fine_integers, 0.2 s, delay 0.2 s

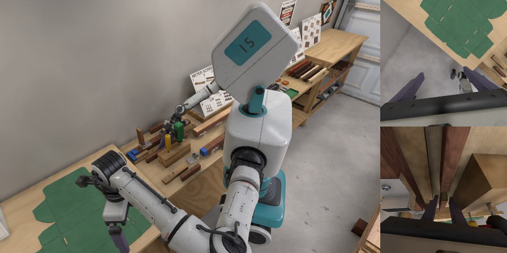R 534 -143 31, 22 69 -69, -86 47 19, 35. L 346 455 358, 0 0 -100, 33 -94 0, 128. Base. Camera 63 718 1020, 25 -72 -64, -95 -32 -1
53364,-14338,3116,-11700,21660,7222,3497,34564,45525,35768,-30939,-5312,-37,12800,0,0,0

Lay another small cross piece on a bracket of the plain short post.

53386,-14341,3287,-11704,21659,7226,0,34564,45524,35767,-30939,-5311,-35,12800,-1,0,2
